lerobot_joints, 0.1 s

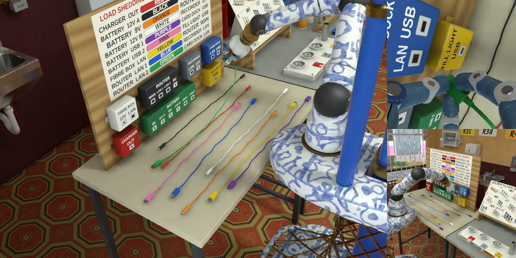R joints 86 48 84 117 93 -36 57, 575 -188 189, 65 -10 -75, -73 19 -65, 10, tips 0 -11 144, 12 6 146, -13 7 145. Torso joints 557. Base. Camera -273 1089 975, 52 -61 -60, -80 -60 -8
{"j1.pos": 85.7, "j2.pos": 48.1, "j3.pos": 84.0, "j4.pos": 117.0, "j5.pos": 93.0, "j6.pos": -36.3, "j7.pos": 56.7, "grip.pos": 7, "thumb_x.pos": 0.0, "thumb_y.pos": -11.1, "thumb_z.pos": 143.8, "index_x.pos": 12.2, "index_y.pos": 5.8, "index_z.pos": 145.5, "middle_x.pos": -12.8, "middle_y.pos": 6.7, "middle_z.pos": 145.3, "t1.pos": 556.6, "forward.pos": 0.0, "left.pos": 0.0, "turn_left.pos": 0.0}

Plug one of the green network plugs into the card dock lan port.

{"j1.pos": 85.9, "j2.pos": 54.1, "j3.pos": 85.0, "j4.pos": 113.2, "j5.pos": 97.4, "j6.pos": -34.3, "j7.pos": 41.5, "grip.pos": 0, "thumb_x.pos": 1.0, "thumb_y.pos": -11.1, "thumb_z.pos": 143.8, "index_x.pos": -8.8, "index_y.pos": 3.5, "index_z.pos": 134.6, "middle_x.pos": 7.1, "middle_y.pos": 4.5, "middle_z.pos": 135.3, "t1.pos": 556.6, "forward.pos": 0.1, "left.pos": -0.2, "turn_left.pos": 0.0}
